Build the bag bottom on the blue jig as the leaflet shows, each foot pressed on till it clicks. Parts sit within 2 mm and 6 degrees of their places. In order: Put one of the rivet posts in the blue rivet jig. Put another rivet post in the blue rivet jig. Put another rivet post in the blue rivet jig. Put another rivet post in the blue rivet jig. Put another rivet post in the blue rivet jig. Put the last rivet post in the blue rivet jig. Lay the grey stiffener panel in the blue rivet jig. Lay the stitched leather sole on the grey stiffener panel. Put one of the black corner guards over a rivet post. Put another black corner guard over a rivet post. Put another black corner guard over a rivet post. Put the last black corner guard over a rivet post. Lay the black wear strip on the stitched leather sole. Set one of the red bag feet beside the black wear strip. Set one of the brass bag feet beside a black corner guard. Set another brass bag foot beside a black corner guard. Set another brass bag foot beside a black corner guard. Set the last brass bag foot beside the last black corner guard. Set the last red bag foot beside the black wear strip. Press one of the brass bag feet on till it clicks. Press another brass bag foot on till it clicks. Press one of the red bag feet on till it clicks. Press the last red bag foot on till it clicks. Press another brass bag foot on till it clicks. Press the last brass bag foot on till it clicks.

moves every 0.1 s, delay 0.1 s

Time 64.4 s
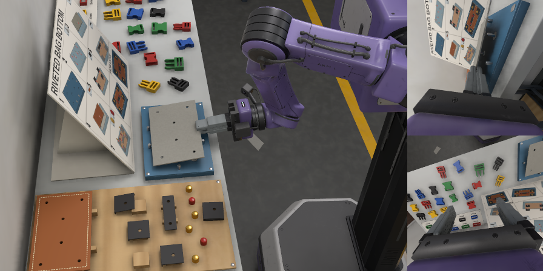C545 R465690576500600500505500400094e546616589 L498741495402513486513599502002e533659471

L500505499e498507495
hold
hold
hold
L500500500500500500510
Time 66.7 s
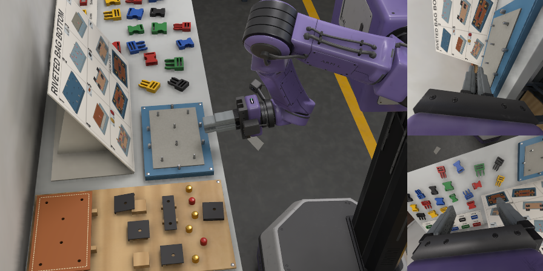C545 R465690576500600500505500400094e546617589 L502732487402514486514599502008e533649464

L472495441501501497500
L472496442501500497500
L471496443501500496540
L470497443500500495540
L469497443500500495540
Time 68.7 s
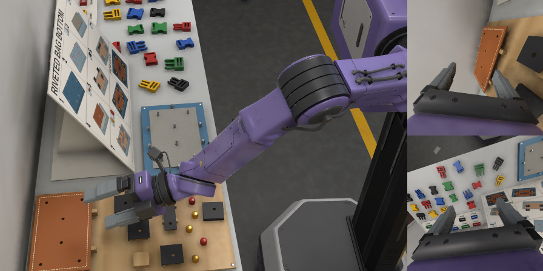C545 R465690576500600500505500400094e546616589 L449731424406532488532595504085e545644418

L499501500
L495504500
L490508499
L486513499
L483514498
L484512498
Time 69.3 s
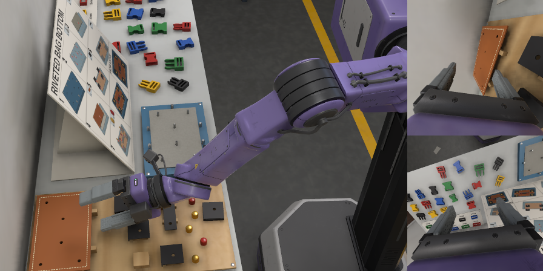C545 R465690576500600500505500400094e546616589 L445733424406532488532595504085e544647419

L486506499
L490503499
L492500499
hold
hold
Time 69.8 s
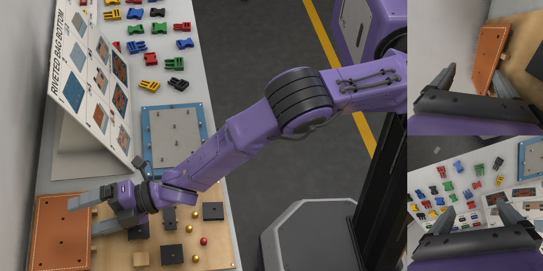C545 R465690576500600500505500400094e546616589 L439737423406532488532595504085e541652421

hold
L500500500500500500460
L500500500500500500460
L500500500500500500460
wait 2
L500500501500500500460
L500499501500500500460
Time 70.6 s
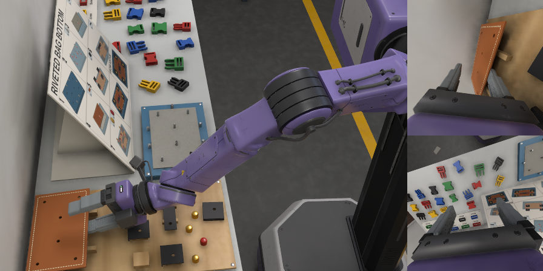C545 R465690576500600500505500400094e546617589 L439737423406532488532595504046e541652421

L500499500500500500463
hold
hold
hold
hold
L505492501500500502500
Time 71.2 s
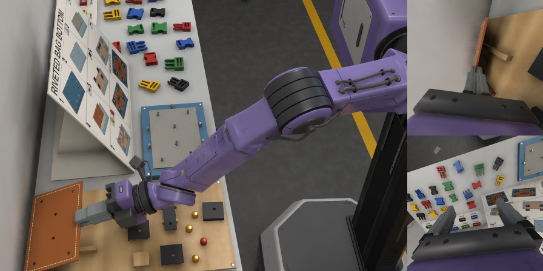C545 R465690576500600500505500400094e546617589 L439737423406532488532595504003e541652421

L511485503499499504500
L528483506499499506500
L545486509499499506500
L558491511499500505500
L562494512500500505500e511481494
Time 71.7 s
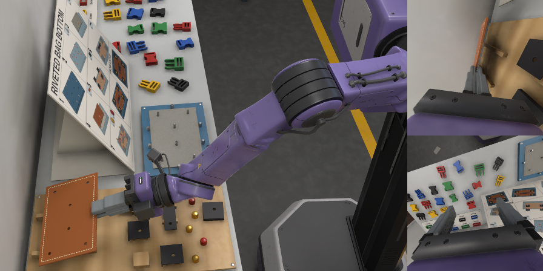C545 R465691576500600500505500400094e546617589 L453731426404526486526597503003e545644418

L563497513500500504500
L562498514500500504500
L562498515499500504500
L560499518499500504500
L556500527499500504500
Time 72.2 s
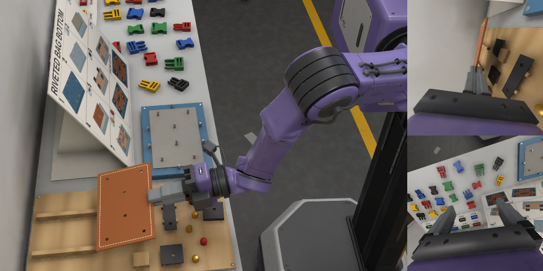C545 R465691576500600500505500400094e546617589 L478730432403521487520598502003e548639417

L548502538500500504500
L536503550500500503500
L525505558500500503500
L516506563
L512506564500500502500
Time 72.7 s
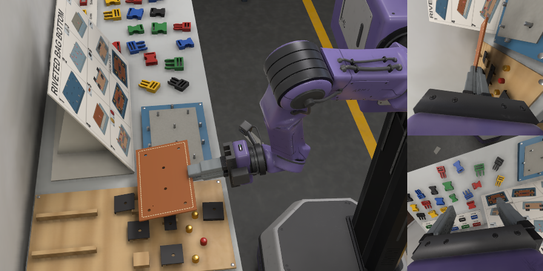C545 R465690576500600500505500400094e546616589 L496731452402516486516599502003e540644427

L509506564500500502500
L507506564500501502500
L504506561
L502506557500501501500
L501507549500501501500
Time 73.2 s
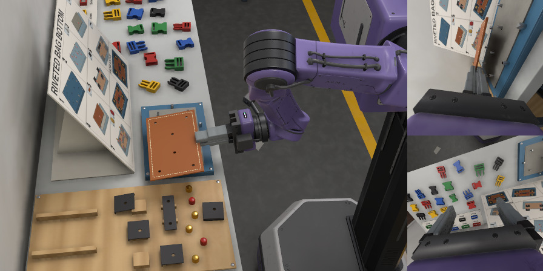C545 R465690576500600500505500400094e546616589 L498734481402513486513599502003e532653449

L501507539
L501507526
L500507515500500501500
hold
hold
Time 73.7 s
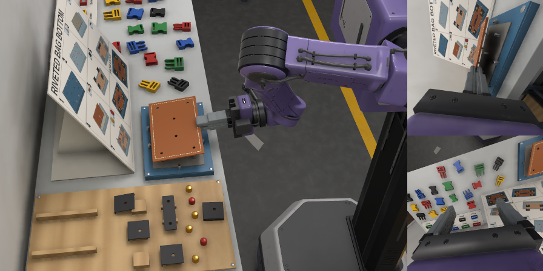C545 R465690576500600500505500400094e546616589 L499737495402512486512599501003e531660461

hold
hold
L501503500
L501506500500500501500
L500507500
L500507500
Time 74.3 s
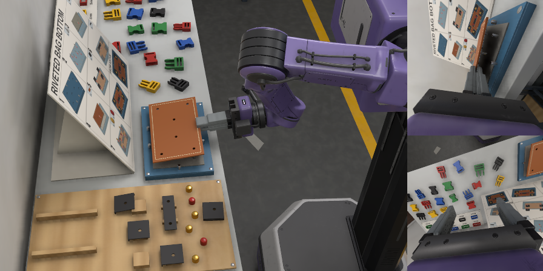C545 R465690576500600500505500400094e546616589 L499739495402511486511599502003e531662463

L500506500
L500506500
L500506500
L500506500
hold
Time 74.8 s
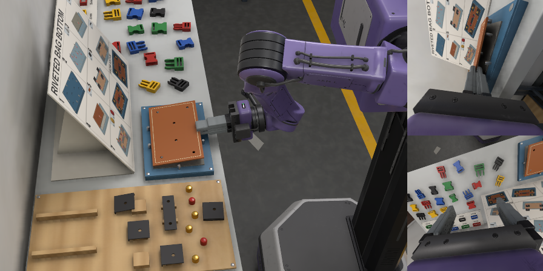C545 R465690576500600500505500400094e546616589 L498741495402511486511599501003e531664463

hold
hold
L501500500500500500510
L501500500500500501507
hold
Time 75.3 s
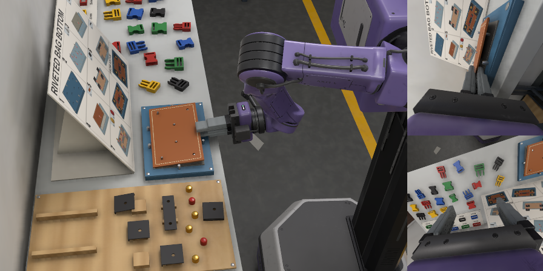C545 R465690576500600500505500400094e546616589 L498742495402511486511599501012e531665464

L500501500500500500500
hold
hold
hold
hold
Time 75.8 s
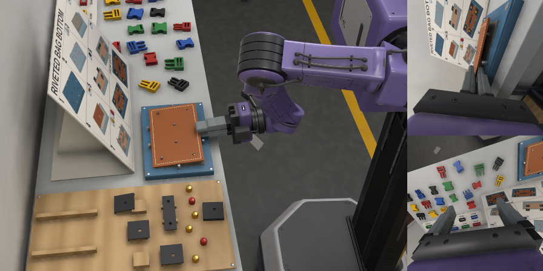C545 R465690576500600500505500400094e546616589 L498742495402511486511599502009e531665464

hold
L504499500
L507499500
L510500501
L510500501
L512498501
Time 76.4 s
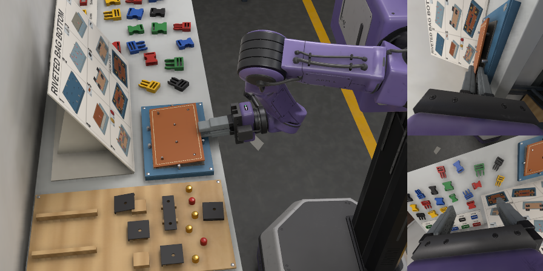C545 R465690576500600500505500400094e546616589 L500742495402511487511599502009e531665465

L513495501
L511487500
L506480497500500499500
L501473489500500495500
L499472481501500491500
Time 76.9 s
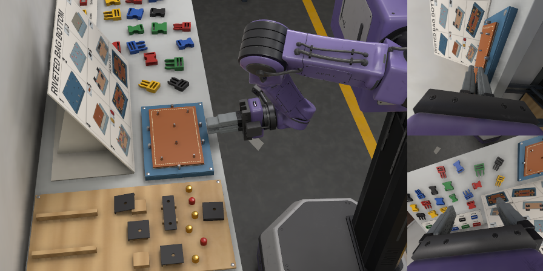C545 R465690576500600500505500400094e546616589 L505738495402511487511599501009e532661468

L497479477501500488500
L496488475502500487500
L493494467502500482500
L491496457503500477540
L488498447503500474540
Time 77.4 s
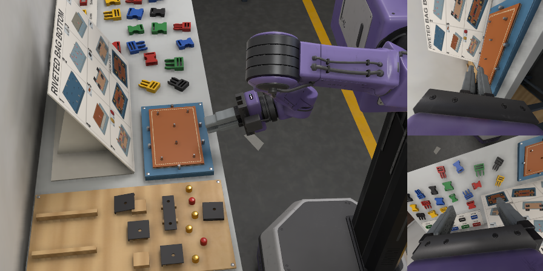C545 R465690576500600500505500400094e546616589 L504730485406530487530595503009e534651441

L488500442503501473534e567497394
L488501440504501473500
L488501441504500472500
L487502442504500472500
L486503443504500471500
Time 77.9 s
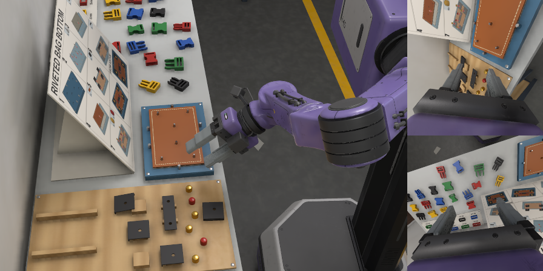C545 R465690576500600500505500400094e546617589 L499730459426567489566575507055e562649398

L486505443505500469500e531500484
L486506443504500468500e512498495
L487507444504500466500
L488507446504498467500
L490506454505491471500
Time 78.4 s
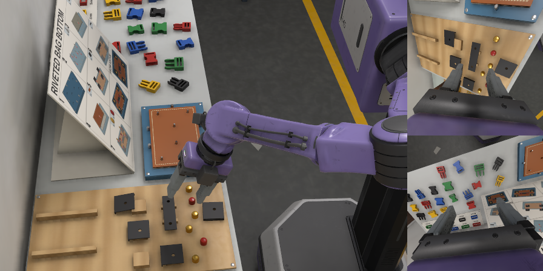C545 R465690576500600500505500400094e546617589 L493732432465594495593535511055e575648391

L492506463505482478500
L494504474504474486500
L496504481503469492500
L498503487502467496500
L499503490501466498500
